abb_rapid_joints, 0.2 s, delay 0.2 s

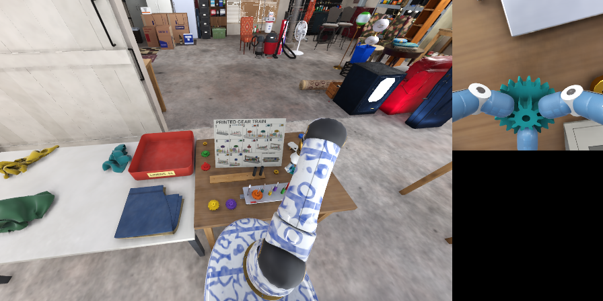R joints 33 49 -4 87 4 43 -85, 491 -308 48, 1 0 -100, 70 72 1, 24, tips 0 -21 131, 16 10 132, -17 10 132. Torso joints 596. Base. Camera 19 142 780, 67 -8 -73, -11 -99 0
MoveAbsJ [33.3,49.2,-3.5,87.2,4.5,43.4,-84.8], vmax, fine, tool0;
g_MoveTo 23.9;
Set_thumb [0.0,-21.4,131.2];
Set_index [16.1,9.6,131.6];
Set_middle [-17.1,9.8,131.5];
Set_torso [595.6];
Set_base [0.0,0.0,0.0];

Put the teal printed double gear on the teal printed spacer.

MoveAbsJ [27.2,38.7,-9.1,93.7,7.5,48.3,-72.2], vmax, fine, tool0;
g_MoveTo 8.9;
Set_thumb [0.0,-15.2,128.0];
Set_index [7.5,4.2,125.8];
Set_middle [-7.9,4.3,125.5];
Set_base [0.2,-0.1,0.0];
